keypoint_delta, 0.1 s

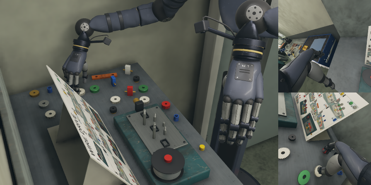R -226 793 1045, 0 100 -1, -36 -1 -93, 54, tips 15 12 124, 24 81 125, 6 82 125, -10 40 66, -22 39 60. L 194 500 539, 0 100 0, 26 0 97, 96, tips 15 12 123, 21 -106 124, 4 -106 125, -13 -107 122, -28 -104 102. Camera 1739, 0 62 78, 100 0 0

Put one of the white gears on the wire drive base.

R497501512507500495486499505t500500500i500501500m500500500r500500499l501500499 L500500500
